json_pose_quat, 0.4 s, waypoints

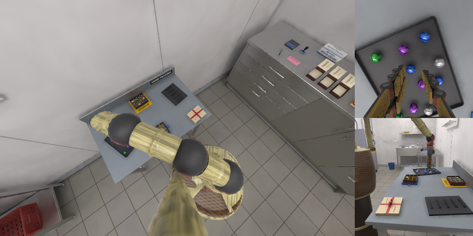R 140 714 66, 0 -1 -100, 76 -65 1, 34. Base. Camera 27 216 998, 35 8 -93, 24 -97 1
{"arm": {"position": [0.140, 0.714, 0.066], "rotation": [0.005, 0.908, 0.418, -0.004], "gripper": 0.034}, "base": [0.000, 0.000, 0.000]}

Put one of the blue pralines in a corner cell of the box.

{"arm": {"position": [0.149, 0.712, 0.064], "rotation": [0.000, 0.909, 0.417, -0.005]}, "base": [0.000, 0.000, 0.010]}
